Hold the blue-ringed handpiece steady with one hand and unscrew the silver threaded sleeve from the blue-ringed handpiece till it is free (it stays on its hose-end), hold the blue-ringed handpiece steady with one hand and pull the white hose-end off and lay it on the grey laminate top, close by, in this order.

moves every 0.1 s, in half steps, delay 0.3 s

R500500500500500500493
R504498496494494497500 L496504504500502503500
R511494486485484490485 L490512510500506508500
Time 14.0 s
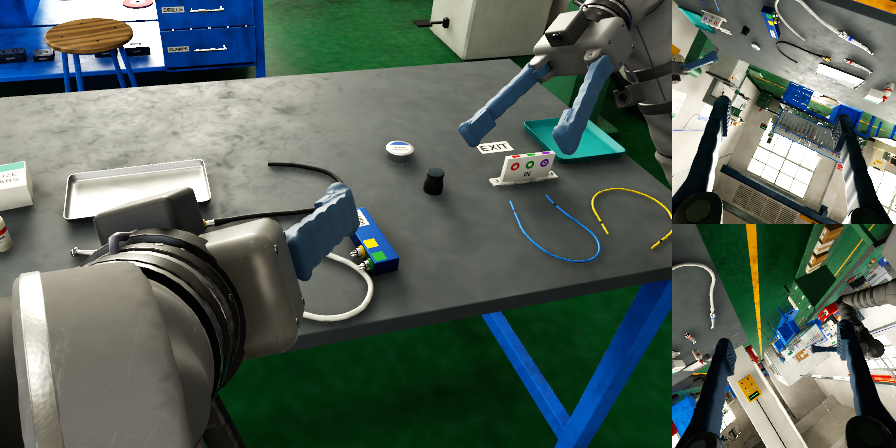C539 R551579387439548437547457423124e636612401 L486561324505548588404528491124e456591216

R523484480473472481500 L481520515498510513500
R534474475463462477478 L477526520498514518493
R544460479455454471500 L474530522498516521500
R552446488447450468473e469464534 L472532525498518524492
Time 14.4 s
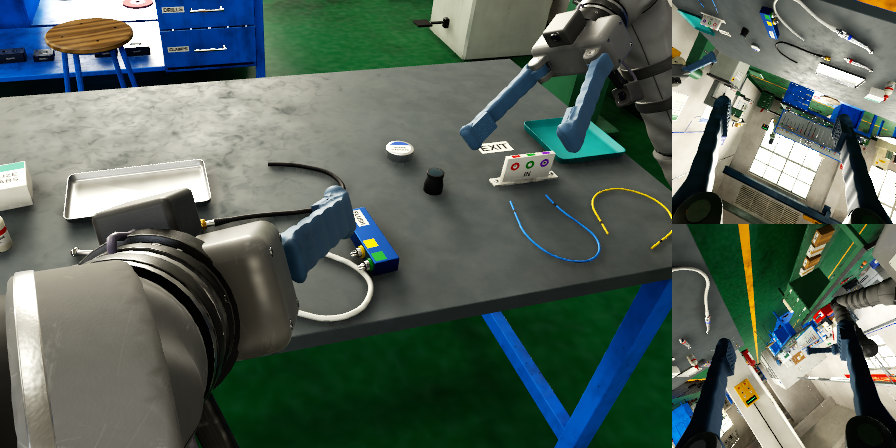C539 R552578386444546432549452427124e635612402 L485562325506548588404525492124e456591216

R557430503442450467500e473454535 L470534524498518524500
R558416519438452466492e476456532 L469534525498518524493
R556404537434454467500 L470534524500518523500
R552394558431458467493 L472532525500518523492
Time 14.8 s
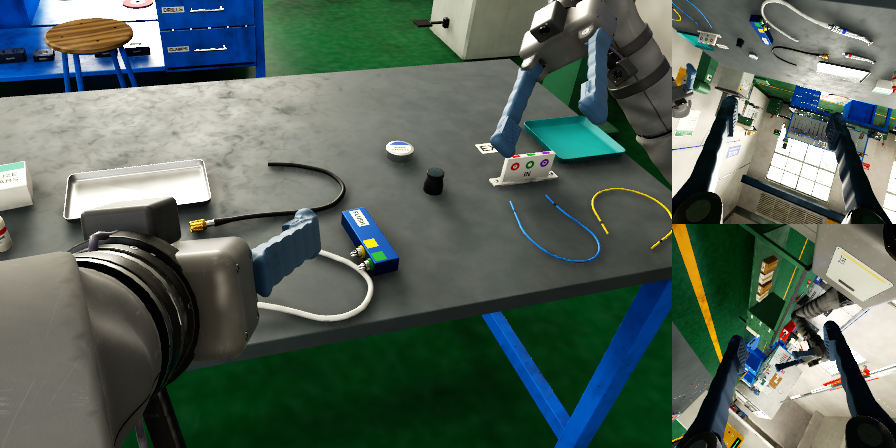C539 R559572383470533410554428456095e632606407 L481567329508550586401513501109e457592215

R546388578427464468500 L472534525500518523500
R539384596424472471493 L470532527500518523493
R523392601425482473500 L470534527500518523500
R502408593429492474493 L469532525500518523492
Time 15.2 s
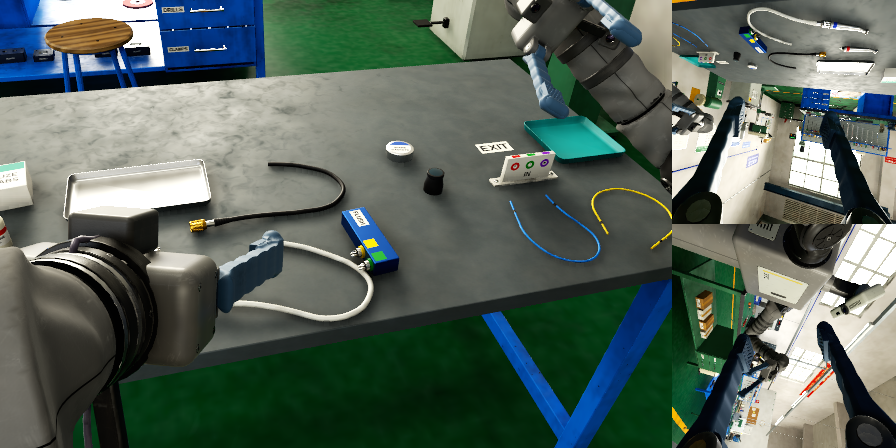C539 R568556389498500400544410499080e627600411 L476572333510551585401500512094e457593215

R471430565437504473500 L470532524501518524500
R436452532445514470492 L470532524501518524493
R405472495455520466500 L472534525500520523500
R383486469464524463493 L470534527500520523492
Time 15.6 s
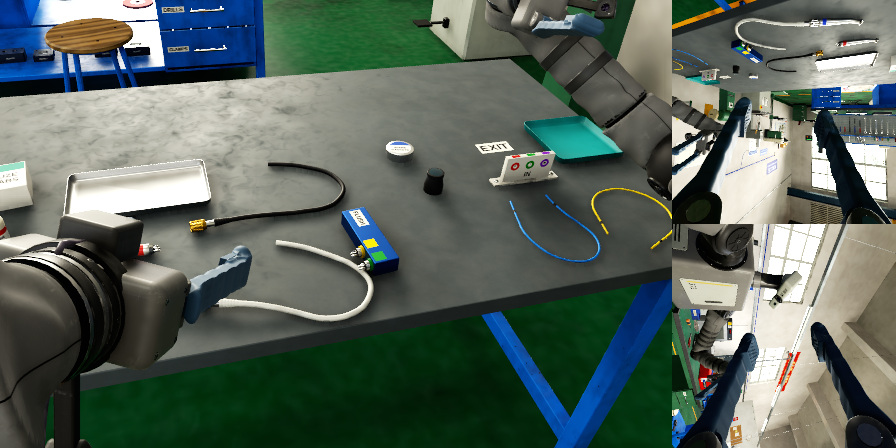C539 R571539404504461408529413539066e623600412 L471578337512553584403488522079e457593216

R372496452471524459500 L470534527500520523500
R366502444473524456493e541494493 L472534525500520523493
R365506440475524455500 L470532524501518524500
R366510438475524452492 L470534524503518523492
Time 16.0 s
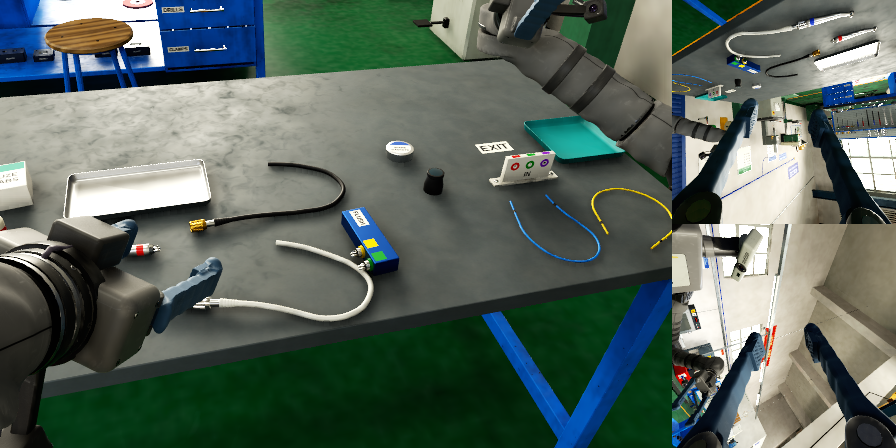C539 R556534404487441421519420557051e629600411 L466583342515555582409475533063e457593218

R369514441474524450500 L470532524503520523500
R376518445474524447500 L470534527501520521493
R382524451471526447500 L470532527501520521500
R389530458469526446500 L473534527501520521492
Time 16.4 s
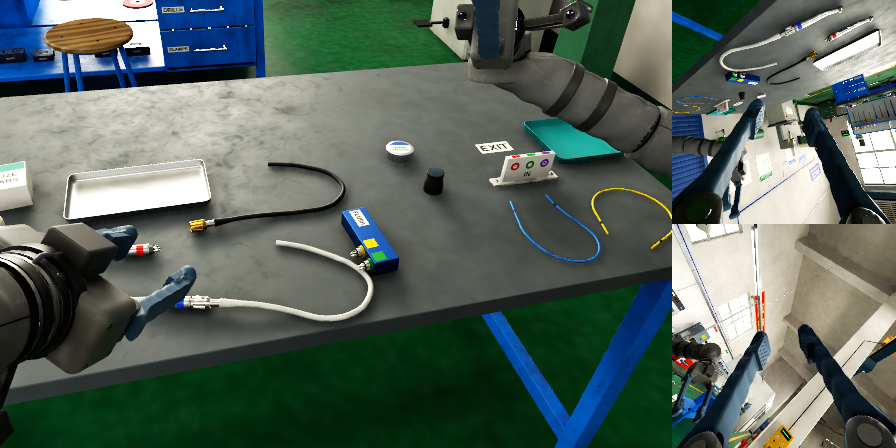C539 R535534394463436432507426566036e634600410 L462589346517556581417464542048e456593220

R396538465469526446500 L473534527503520523500
R404544474468526445500 L473534527503520523500
R414552481468526445500 L474534528503520523500
R422560489468528445500 L476536530501520521500
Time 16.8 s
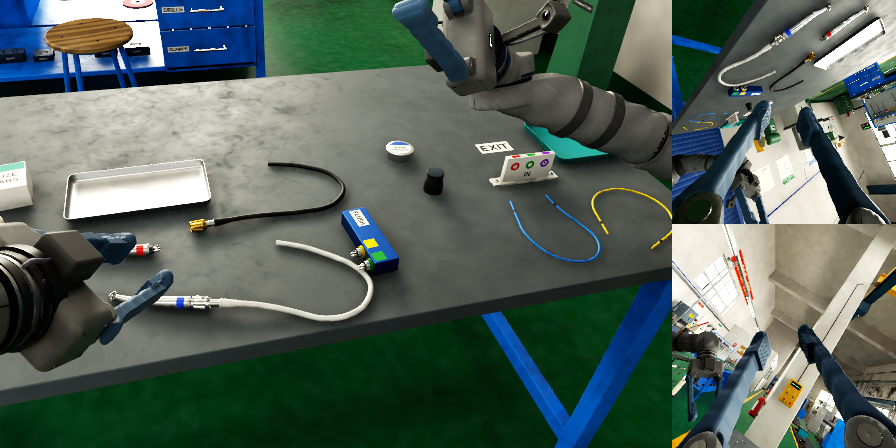C539 R516538387438440449496437578036e636599410 L457594350520558579428454551033e456593224

R431570498467528443500 L477536531501520521500
R438580508467530443500 L481536532503520523500
R445590515467530443500 L484536532504520521500
R452602522467532443500 L487536532504520521500
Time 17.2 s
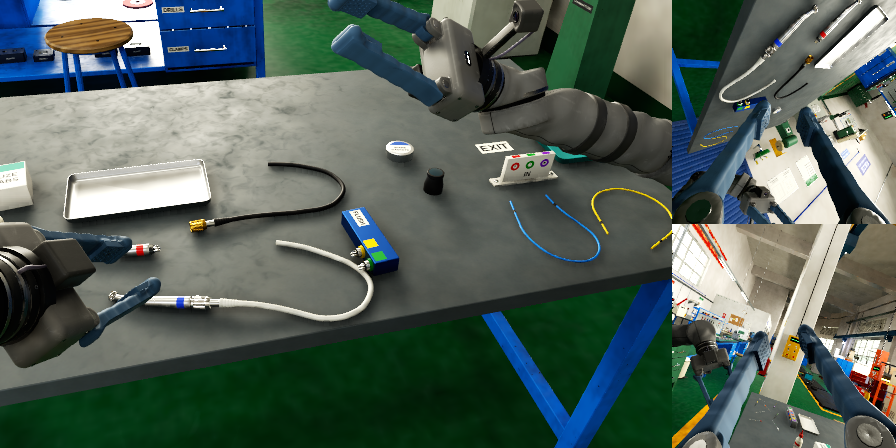C539 R501546384416455469492455589036e636600409 L453600355522559578440445559033e455593228

R457614528467532440500 L490536532503520520500
R462624532465532439500 L493536535503520520500
R460636534467530438500 L498534535504520521500
R459648532468528433500 L503536537504522521500
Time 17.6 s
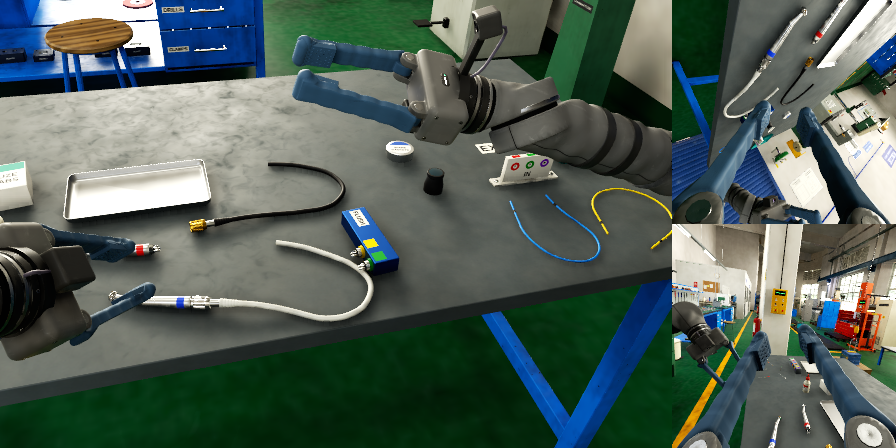C539 R492561387402480491496475597036e633602409 L450606360524560576455438564033e455593233

R455654525472524432500 L505532534503520520500
R449656514475518429500 L507528530503518517500
R441654500479512431500 L507520521503512511500
R435650485482504431500 L504512513
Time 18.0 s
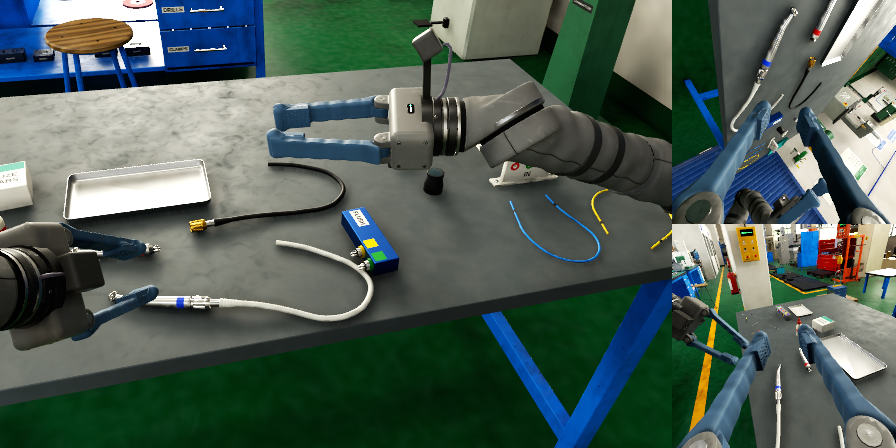C539 R485583392401515508507494600036e625605409 L450612366526562574470432567033e455594239

R429640474486496432500
R428626464492492435500
R430610463496488439500
R434596464498486443500
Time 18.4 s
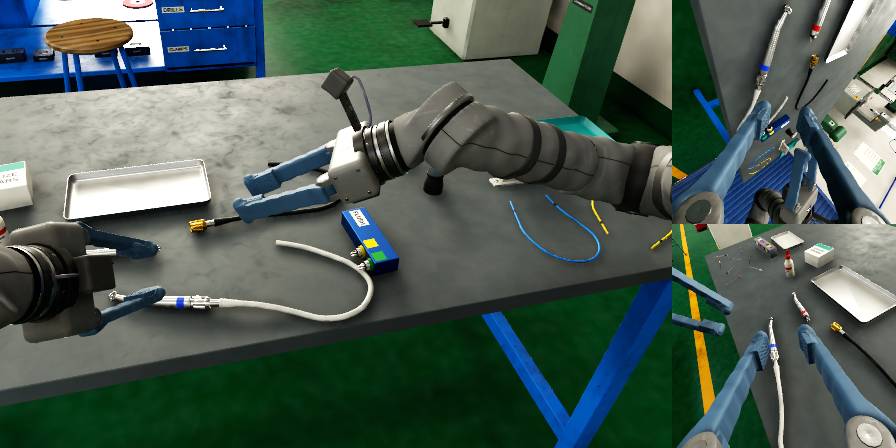C539 R475609392415551509512502599036e608605410 L451615369527563573479429568033e455594243

R444578471499488450500
R453562478502488459500
R466540486503492469500
R480522494
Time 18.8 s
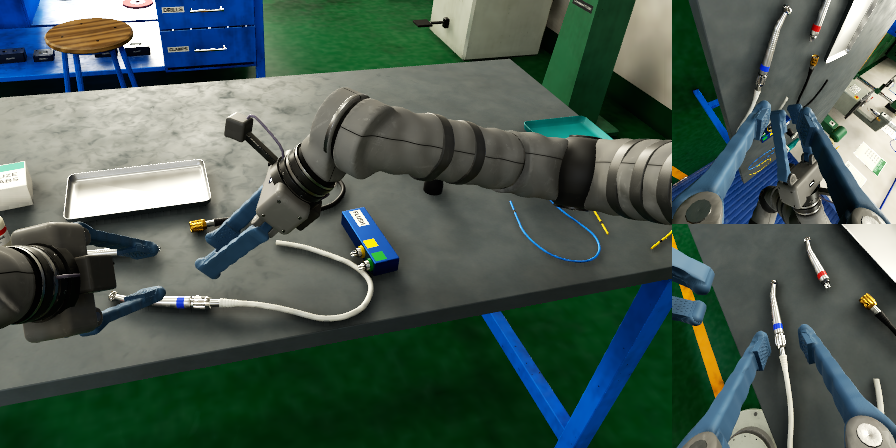C539 R463627387436577503506502600036e584601407 L451615370527563573479429568033e455594244

hold
hold
hold
R500500500
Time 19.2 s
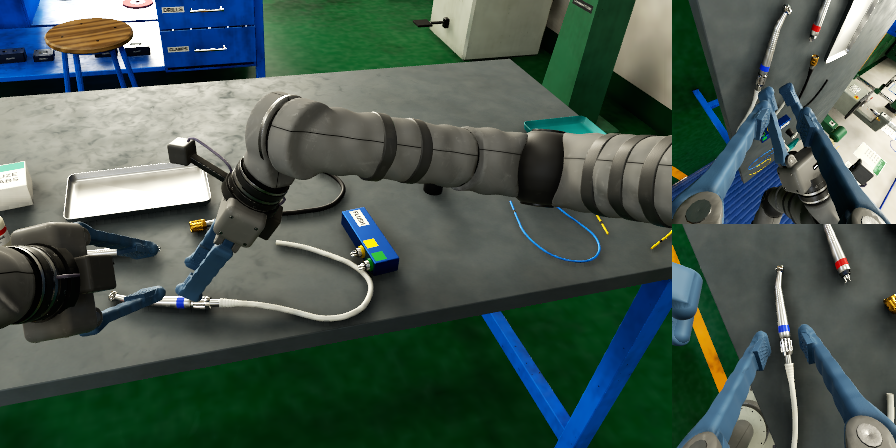C539 R458633385450586501502500600036e570597403 L451615369527563573479429568033e455594244

hold
R500506500
R500510500
R500514500
R501516499
R501516499
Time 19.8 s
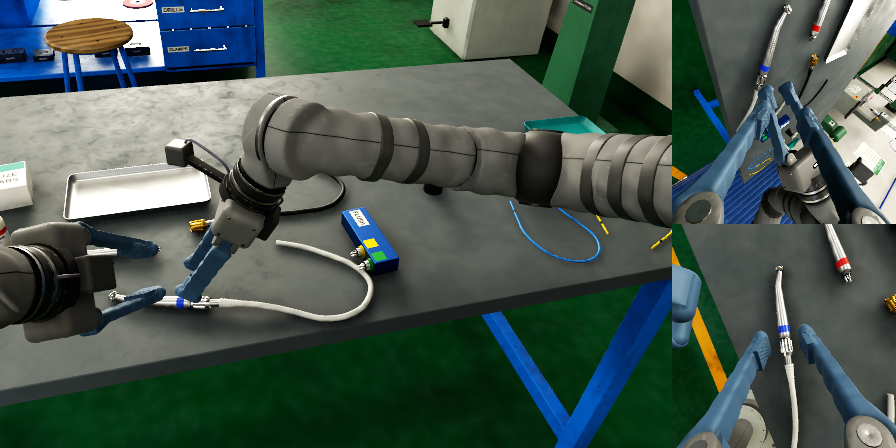C539 R458634385450587501502500600036e569597403 L451615369527562573479429568033e455594244

R501516499
R500514500
R500514500
R500514500
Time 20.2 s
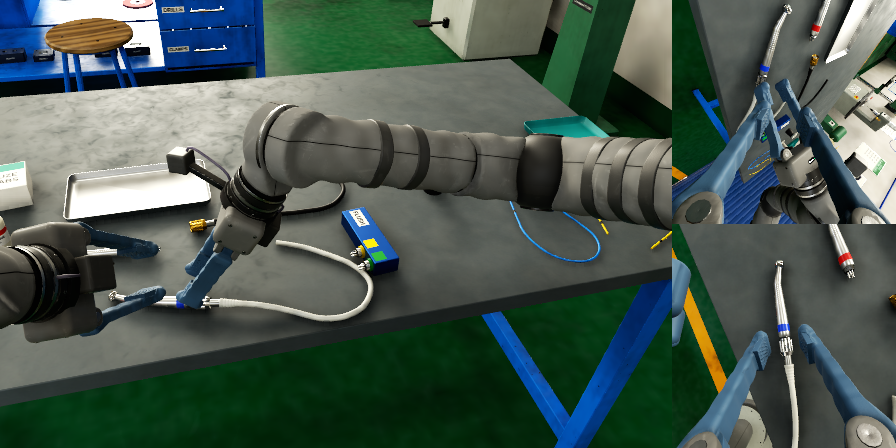C539 R458636384450587501502500600036e570598402 L451615369527562573479429568033e455594243

R500516500
R500516500
R500516500
R500514500
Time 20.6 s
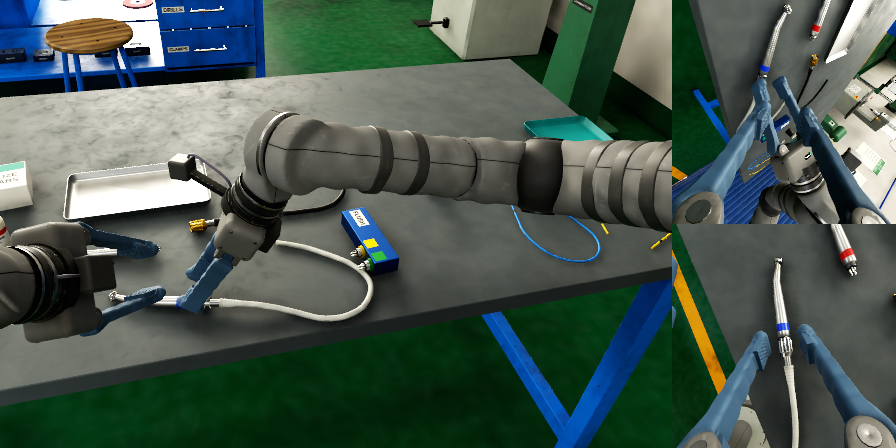C539 R458639385450587501502500600036e570599402 L451615369527562573479429568033e455594244

R500512500
R500512500
R500510500
R500510500
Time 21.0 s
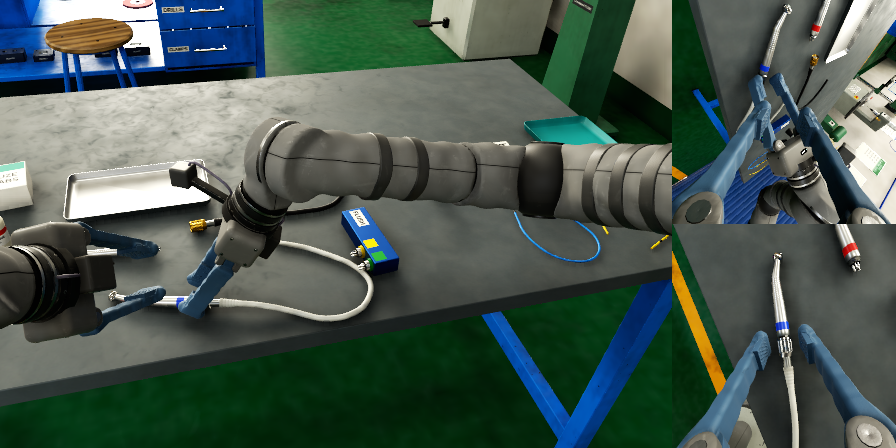C539 R458641385450587501502500600036e571600401 L451615369527562573479429568033e455594244

R500510500
R500512500
R500512500
R500500500
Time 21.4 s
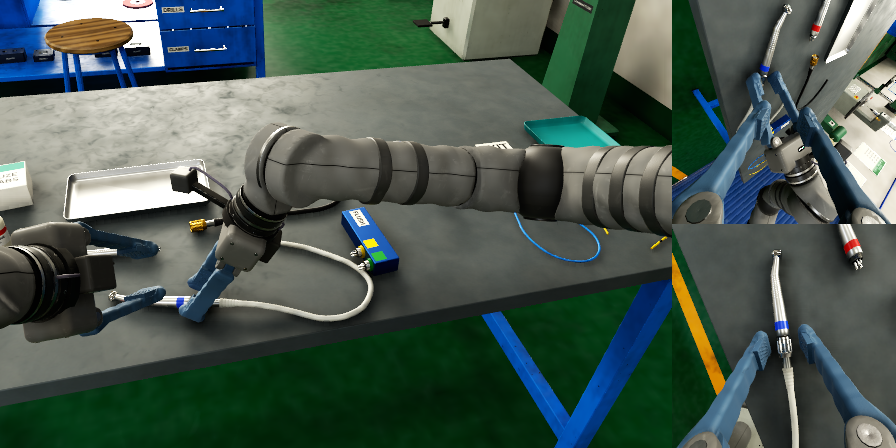C539 R458643385450587501502500600036e571601401 L451615369527562573479429568033e455594244

hold
hold
hold
hold
hold
R500500500500500500490
R500500500500500500464
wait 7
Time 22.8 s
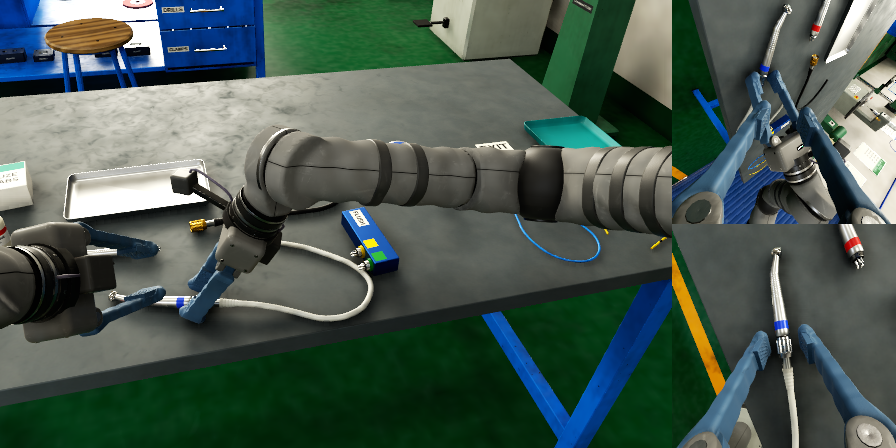C539 R458643385450587501502500600036e571601401 L451615369527562573479429568033e455594243

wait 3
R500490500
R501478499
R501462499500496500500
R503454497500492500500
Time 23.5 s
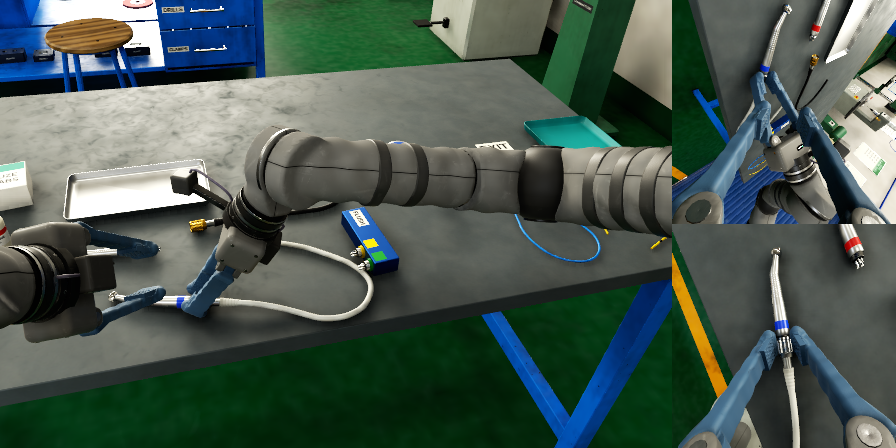C539 R458643385450587501502500600016e571601401 L451615369527562573479429568033e455594244

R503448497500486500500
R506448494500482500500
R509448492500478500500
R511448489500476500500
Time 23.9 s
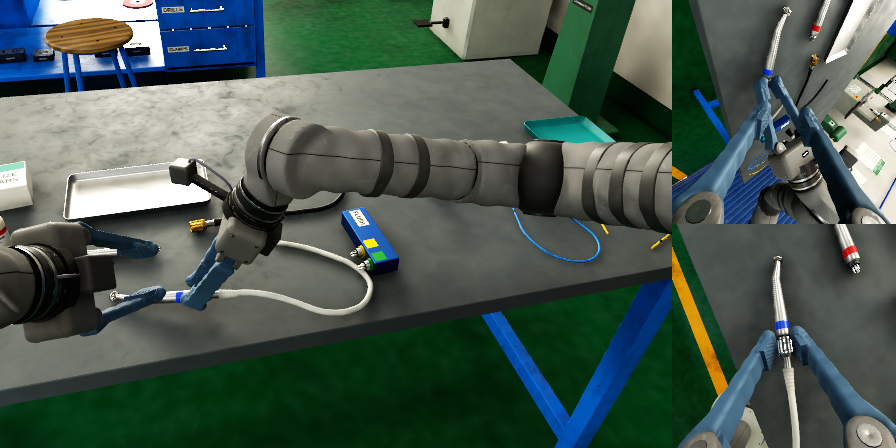C539 R458639384450587500501500600018e571599402 L451615369527562573479429568033e455594244

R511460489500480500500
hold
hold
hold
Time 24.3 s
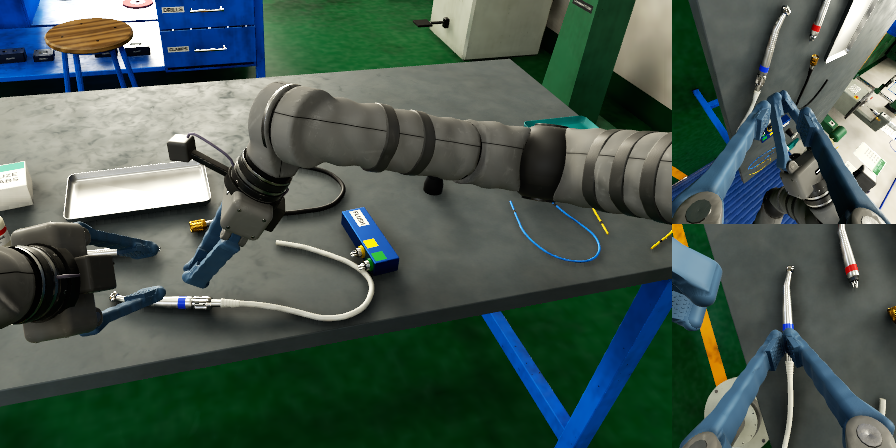C539 R459630383450587495490500599000e571595404 L451615369527562573479429568033e455594244

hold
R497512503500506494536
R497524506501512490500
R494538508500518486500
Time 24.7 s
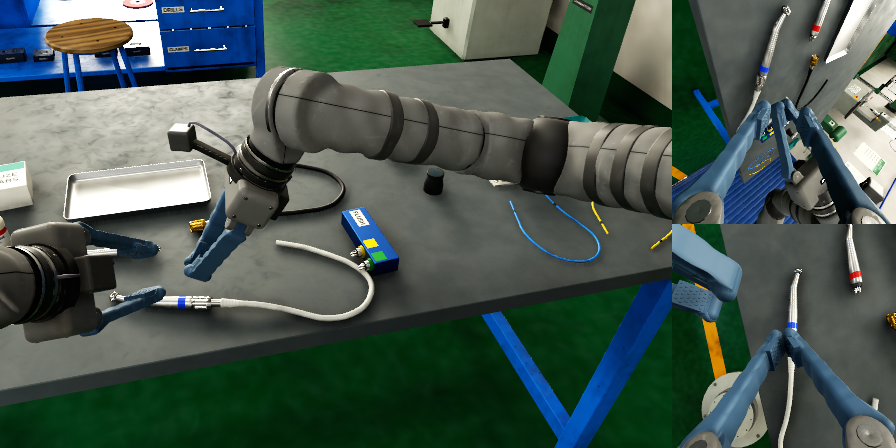C539 R460627382450586492484500599000e571594405 L451615369527562573479429568033e455594244

R493544510500522483500
R493544510500522483500
R494540508502520484500
R497526506
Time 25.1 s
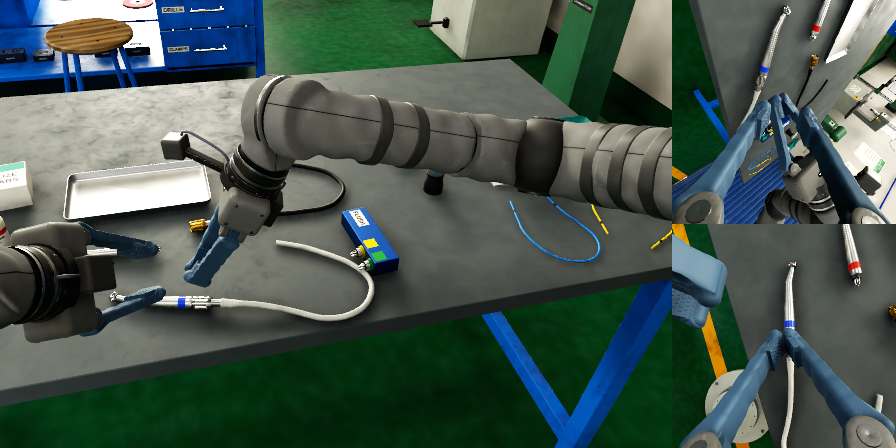C539 R460631383455589496491500600003e569593404 L451615369527562573479429568033e455594244

R499514504
hold
R500502500501502499500
hold
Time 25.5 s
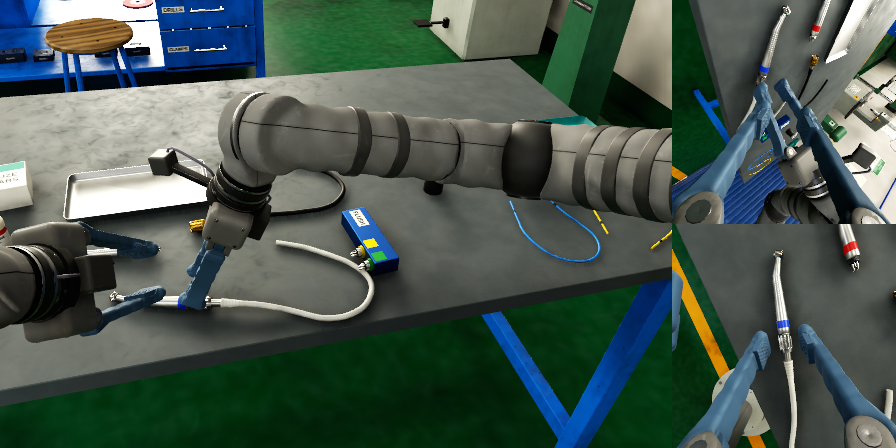C539 R459637384462592500501500600036e564593402 L451615369527563573479429568033e455594244

hold
hold
R500510500
R499520499
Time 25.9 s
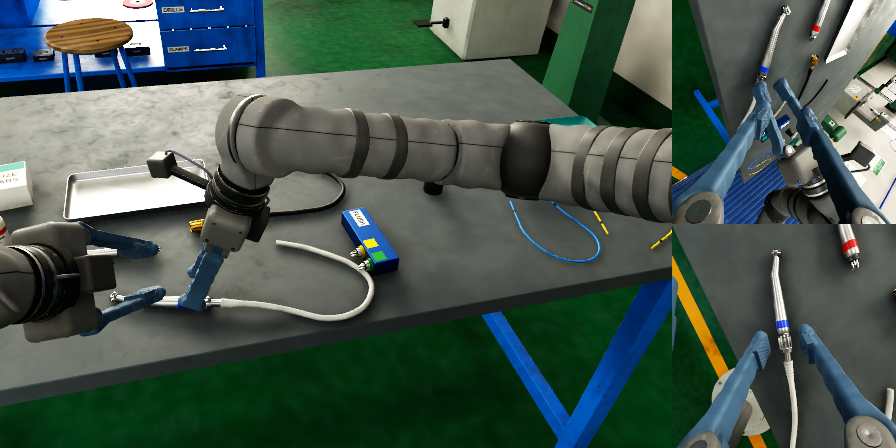C539 R459638384462593501502500600036e564593401 L451615369527562573479429568033e455594244

R499526499499500499500
R499526501
R499522501
R500518500
R500514500
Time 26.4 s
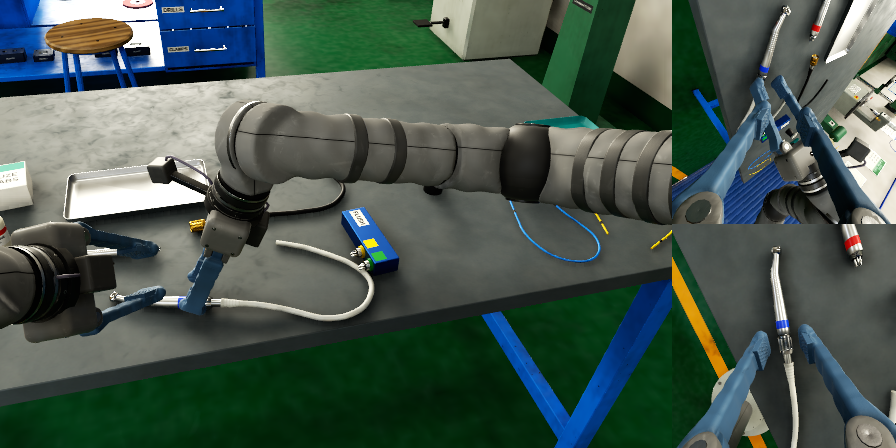C539 R459640384463593501502500600036e564594401 L451615369527562573479429568033e455594244

R500512500
hold
hold
hold
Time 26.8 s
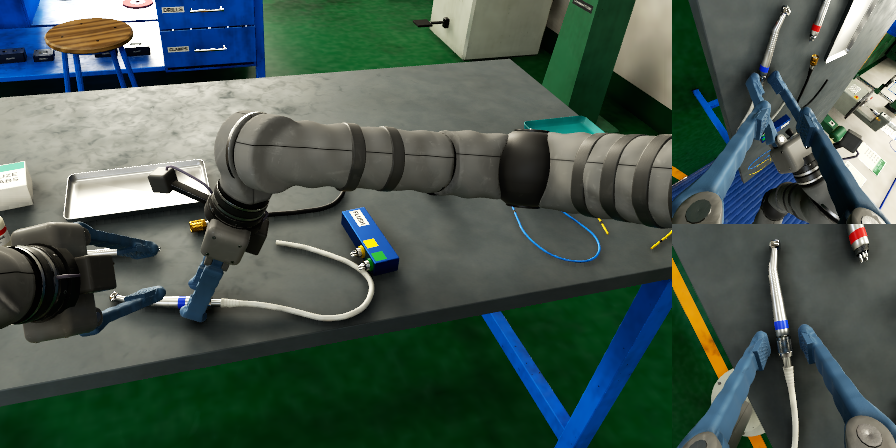C539 R458643384463593501502500600036e564595400 L451615369527562573479429568033e455594244

R500502500500500500490
R500502500500500500490
R500502500500500500490
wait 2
R500502500500500500474
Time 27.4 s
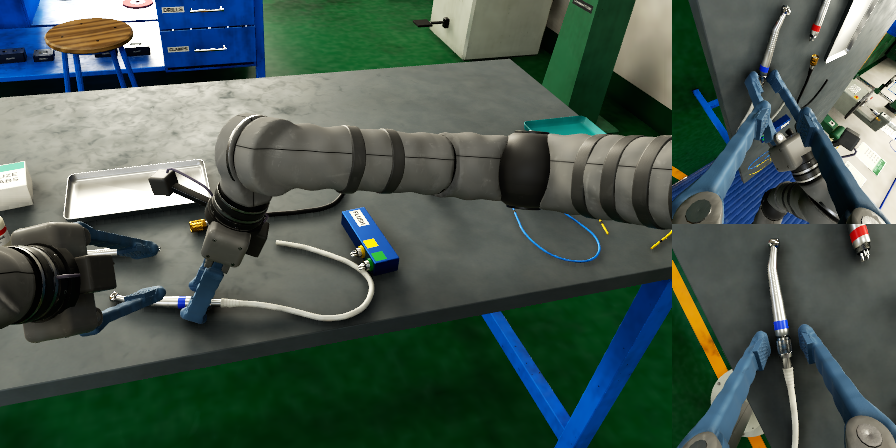C539 R458644384463593501502500600036e564596400 L451615369527562573479429568033e455594244

hold
hold
hold
hold
R500500500
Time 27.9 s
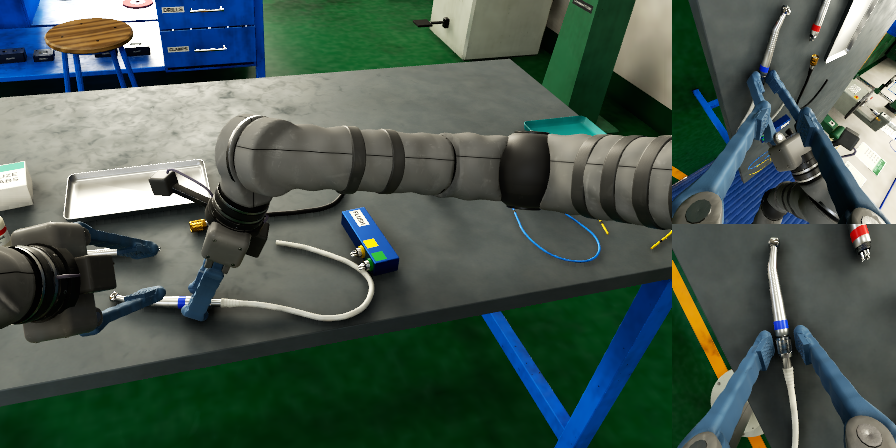C539 R458644384463593501502500600025e564596400 L451615369527562573479429568033e455594243

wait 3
R500494500
R500490500
R500484500
R500478500
R501468499500496500500
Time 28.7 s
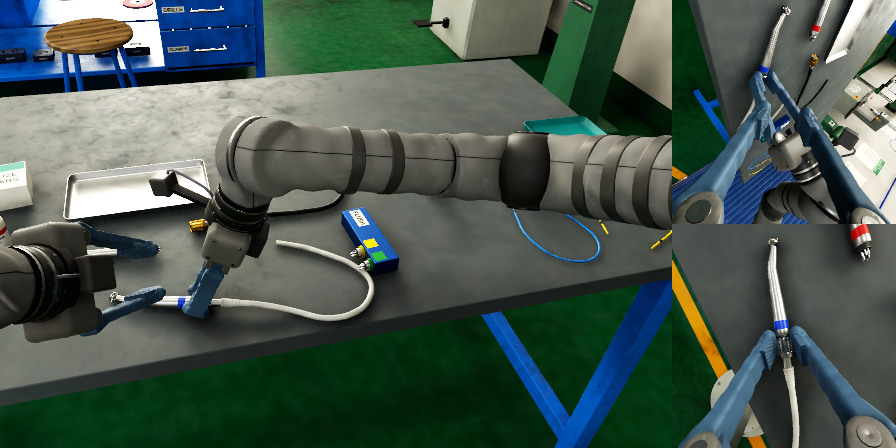C539 R459644384463593501502500600016e564596400 L451615369527562573479429568033e455594244

R503456497500490500500
R504444496500482500500
R509436492500476500500
R513434487500472500500
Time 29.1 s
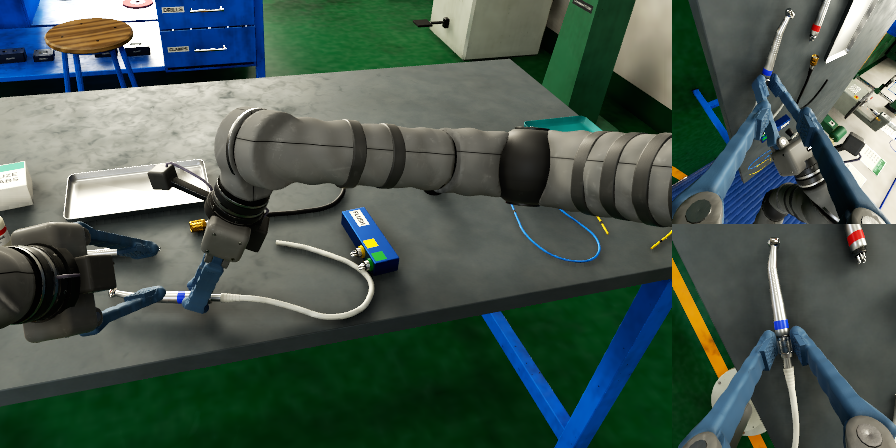C539 R459641384463593501502500600016e564594400 L451615369527562573479429568033e455594244

R514436483500470500500
R517444480499472499500
R517452483499476499500
R513468487499484501500
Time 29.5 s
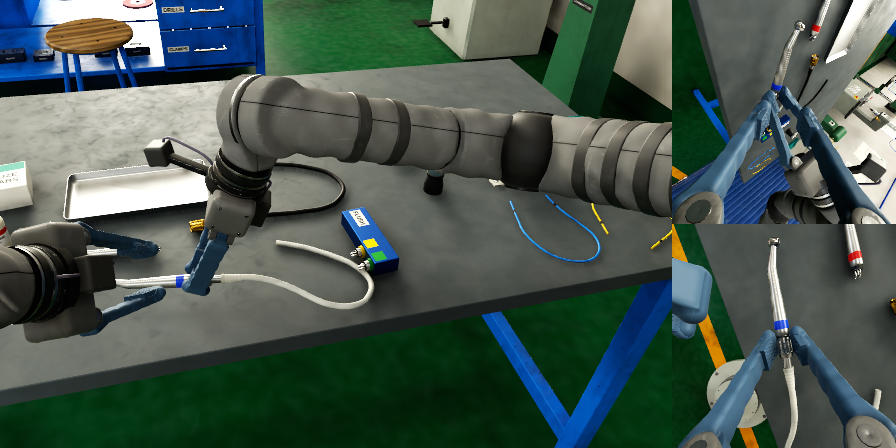C539 R460631383463593497490500599016e564590403 L451615369527562573479429568033e455594244

hold
R503494497500496500500
hold
hold
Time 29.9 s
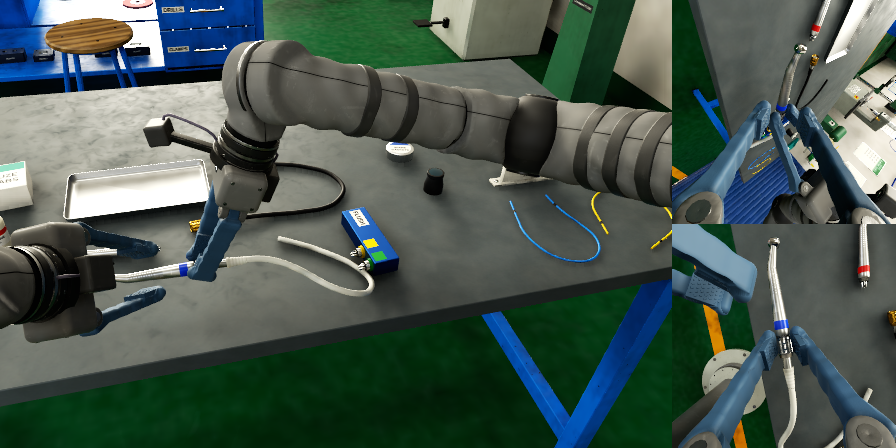C539 R462623381464593491476500597016e564586405 L451615369527562573479429568033e455594243

hold
L503504509493500499500
L504506518483500497500
L508512528472502494500
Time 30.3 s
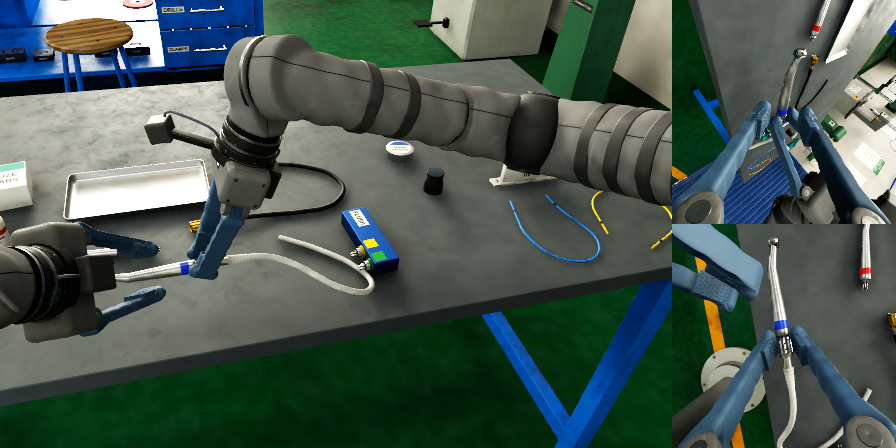C539 R463623380464593490474500597016e564586405 L451615369527562573479429568033e455594243

L508518531462502493500
L511522531456502490500
L511524528453500490500
L510524521456500490500
